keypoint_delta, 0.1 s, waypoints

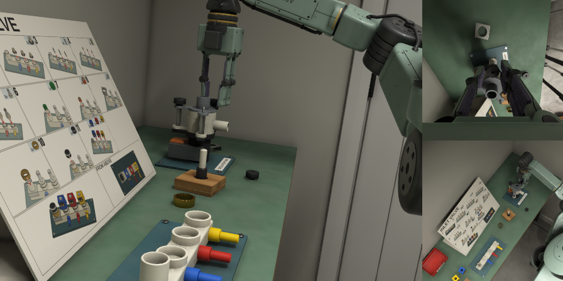R 20 121 997, 0 100 0, 91 0 -42, 32. Base. Camera 261, 2 21 98, 99 -10 0

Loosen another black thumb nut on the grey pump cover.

R501500499505500476493500526 B500500500
